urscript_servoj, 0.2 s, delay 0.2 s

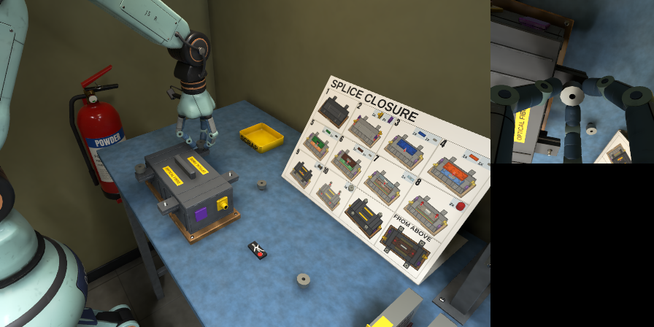R joints -8 16 107 -1 48 23, 439 65 114, 0 0 -100, 97 -23 0, 25, tips 0 -21 146, 17 11 146, -18 11 146. Torso joints 259. Base. Camera 121 -600 581, 46 66 -60, 81 -59 -2
servoj([-0.1437, 0.2792, 1.8707, -0.0246, 0.8419, 0.3954])
rq_move(210)
set_thumb([0.000, -0.021, 0.146])
set_index([0.017, 0.011, 0.146])
set_middle([-0.018, 0.011, 0.146])
set_torso([0.259])
set_base([0.000, 0.000, 0.0000])

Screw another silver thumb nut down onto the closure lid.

servoj([-0.1434, 0.2805, 1.8682, -0.0246, 0.8461, -0.5110])
rq_move(203)
set_thumb([0.000, -0.022, 0.147])
set_index([0.020, 0.012, 0.147])
set_middle([-0.019, 0.011, 0.146])
